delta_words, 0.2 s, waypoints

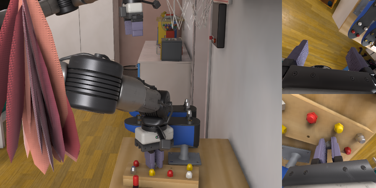R 34 456 926, 0 100 0, -91 0 -41, 14. L -27 138 1351, 5 100 -3, 27 -4 -96, 94. Camera 500, 0 27 96, 100 1 0

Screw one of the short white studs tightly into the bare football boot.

R up 40 tipaway 0 close 14 L up 1
